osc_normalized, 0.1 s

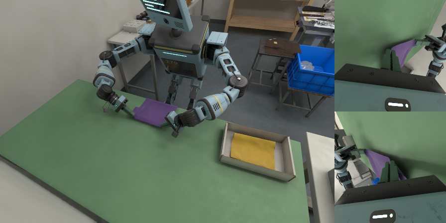R 615 -103 36, -1 76 -65, 13 -64 -76, 3. L 618 111 34, 0 -76 -65, -11 -65 75, 3. Base. Camera 1100 394 751, -60 -31 -73, -41 91 -5

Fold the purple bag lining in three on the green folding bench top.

[0.073, 0.002, -0.018, -0.014, 0.028, -0.028, 0.90, 0.076, -0.002, -0.019, 0.011, 0.031, 0.023, 0.91, 0.000, 0.000, 0.000]
